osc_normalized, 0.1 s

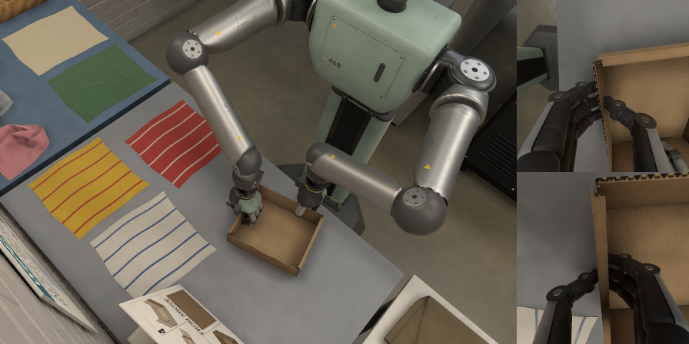R 461 -67 25, 0 2 -100, -22 98 2, 4, tips 0 -10 142, 23 12 145, 0 11 145, -23 11 145. L 340 72 45, 5 1 -100, 100 0 5, 0, tips 0 8 143, 23 -11 146, 0 -6 146, -23 -2 144. Base. Camera 917 223 1202, -44 -25 -86, -61 78 8

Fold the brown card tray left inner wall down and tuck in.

[-0.005, 0.001, -0.010, 0.000, 0.000, 0.000, 1.00, 0.000, 0.000, 0.000, 0.000, 0.000, 0.000, 0.000, 0.000, 0.000, 0.000, 0.000, 0.000, 0.000, 0.000, 0.000, 0.000, 0.000, 0.000, 1.00, 0.000, 0.000, 0.000, 0.000, 0.000, 0.000, 0.000, 0.000, 0.000, 0.000, 0.000, 0.000, 0.000, 0.000, 0.000]
